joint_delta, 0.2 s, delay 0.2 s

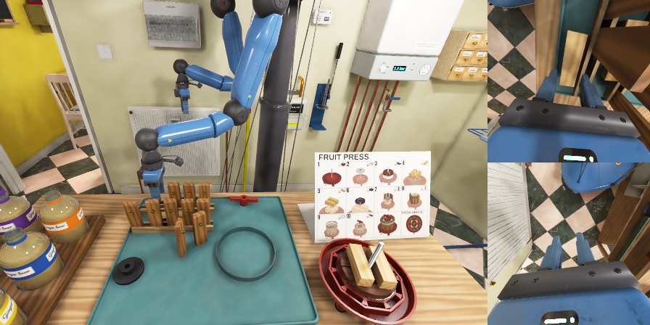R joints 14 -22 133 0 -111 -14, 284 -267 184, 0 0 -100, 0 100 0, 30. L joints 6 12 77 0 -88 -25, 504 256 60, 0 0 -100, 33 94 0, 45. Torso joints 813. Base. Camera 507 968 617, -37 -76 -53, -91 41 5

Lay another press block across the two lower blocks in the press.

L500504472500524500500 B500500500
